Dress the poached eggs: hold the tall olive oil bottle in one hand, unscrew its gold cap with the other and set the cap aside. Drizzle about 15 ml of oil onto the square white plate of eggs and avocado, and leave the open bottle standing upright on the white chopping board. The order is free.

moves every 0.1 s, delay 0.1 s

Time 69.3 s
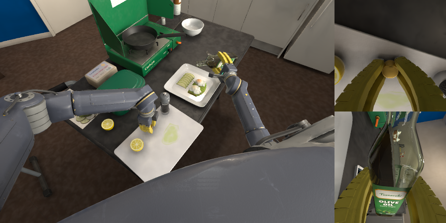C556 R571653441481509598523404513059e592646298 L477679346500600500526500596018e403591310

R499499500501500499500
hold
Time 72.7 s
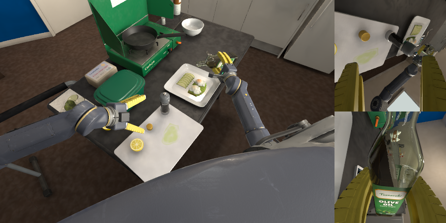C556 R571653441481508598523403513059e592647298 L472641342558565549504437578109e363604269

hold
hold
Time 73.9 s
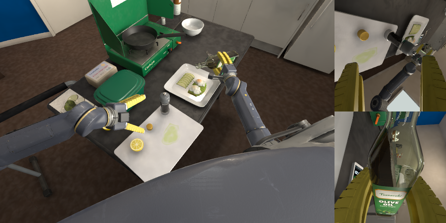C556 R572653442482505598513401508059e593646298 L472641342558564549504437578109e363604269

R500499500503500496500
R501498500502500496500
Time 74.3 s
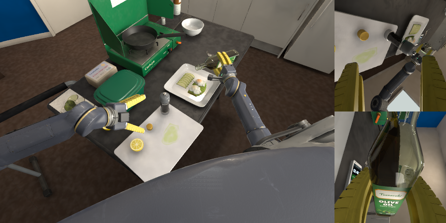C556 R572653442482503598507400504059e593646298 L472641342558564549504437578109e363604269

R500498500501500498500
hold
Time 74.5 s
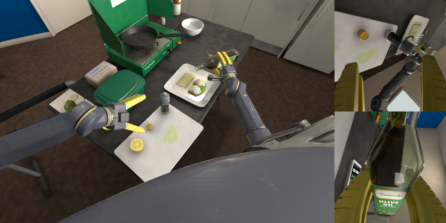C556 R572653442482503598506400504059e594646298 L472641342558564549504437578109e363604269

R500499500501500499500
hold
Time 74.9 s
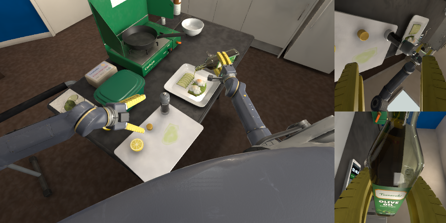C556 R572653442482502598505400503059e594646298 L472641342558564549504437578109e363604269

hold
hold
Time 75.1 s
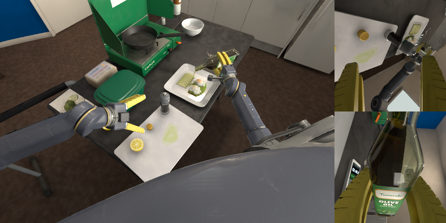C556 R572653442482502598505400503059e594646298 L472641342558564549504437578109e363604269

hold
R500498500500500500500
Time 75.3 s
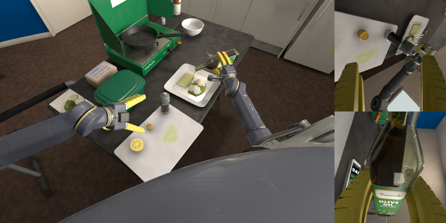C556 R572653442482502598505400503059e594646298 L472641342558564549504437578109e363604269

R500498500499500501500
R500499499498500503500
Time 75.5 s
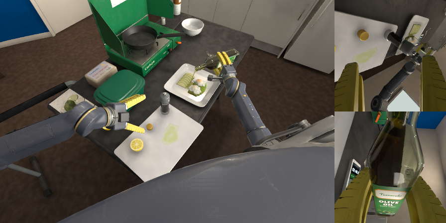C556 R572653442482502598506400503059e593646298 L472641342558564549504437578109e363604269

R500499499498500505500
R500499500497500506500
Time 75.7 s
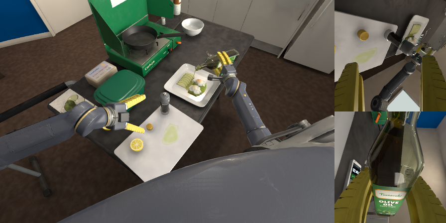C556 R572653442482504598509401505059e593646298 L472641342558564549504437578109e363604269

R499498500496500506500
R498498499496500506500e491504499
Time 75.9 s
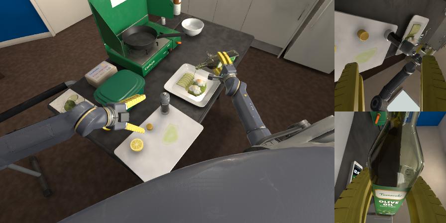C556 R572653442482506598514401508059e593646298 L472641342558564549504437578109e363604269

R498499499497500505500
R499499499498500504500
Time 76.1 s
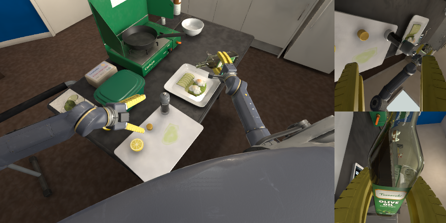C556 R571653441481508598519402512059e591647298 L472641342558564549504437578109e363604269

hold
R500498500500500501500
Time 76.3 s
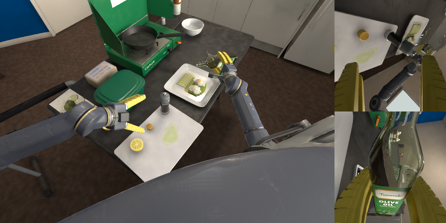C556 R571653441481509598522403513059e590647297 L472641342558564549504437578109e363604269

R500499500
hold
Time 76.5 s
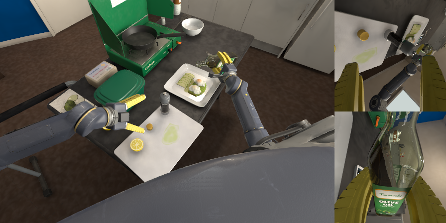C556 R571653441481509598523403513059e590647298 L472641342558564549504437578109e363604269

hold
hold
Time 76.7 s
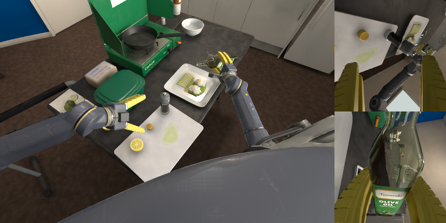C556 R571653441481509598523403513059e590647298 L472641342558564549504437578109e363604269

hold
hold
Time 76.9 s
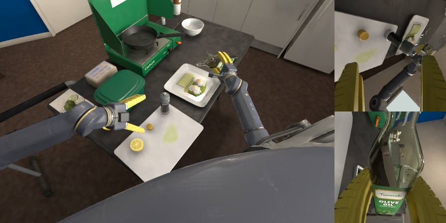C556 R571653441481509598523403513059e590647298 L472641342558564549504437578109e363604269

hold
hold
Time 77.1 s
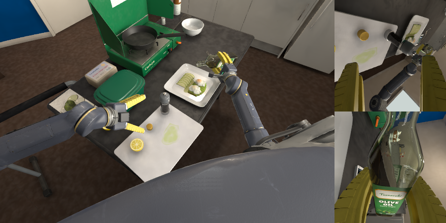C556 R571653441481509598523403513059e591647298 L472641342558564549504437578109e363604269

hold
hold
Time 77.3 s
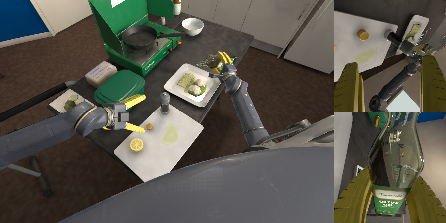C556 R571653441481509598522403513059e591647298 L472641342558564549504437578109e363604269

hold
hold
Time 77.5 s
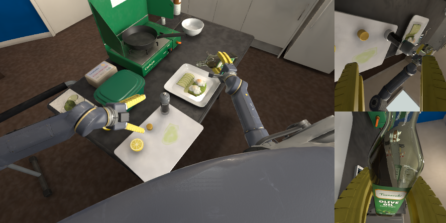C556 R571653441481509598522403513059e591647298 L472641342558564549504437578109e363604269

hold
hold
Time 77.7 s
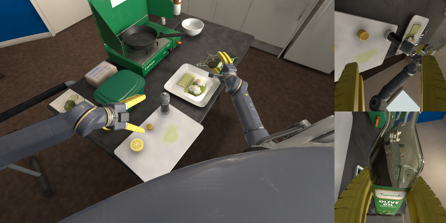C556 R571653441481509598522403513059e591647298 L472641342558564549504437578109e363604269

hold
hold
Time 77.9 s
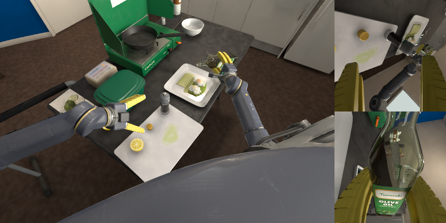C556 R571653441481509598522403513059e591647298 L472641342558564549504437578109e363604269

hold
hold
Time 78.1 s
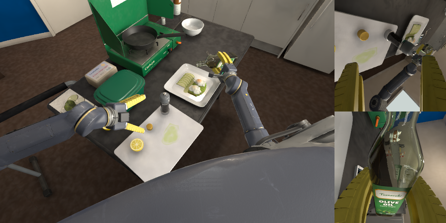C556 R571653441481509598522403513059e591647298 L472641342558564549504437578109e363604269

hold
hold
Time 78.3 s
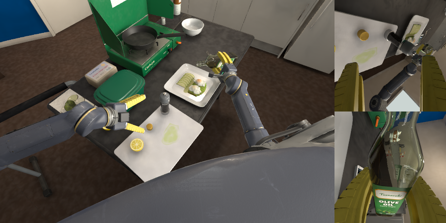C556 R571653441481509598522403513059e591647298 L472641342558564549504437578109e363604269

hold
hold
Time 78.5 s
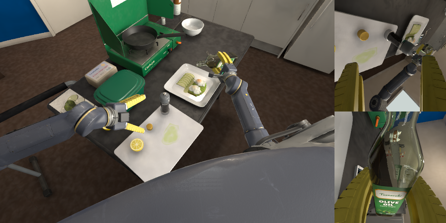C556 R571653441481509598522403513059e591647298 L472641342558564549504437578109e363604269

hold
hold
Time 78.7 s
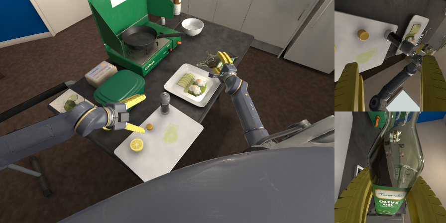C556 R571653441481509598522403513059e591647298 L472641342558564549504437578109e363604269

hold
hold
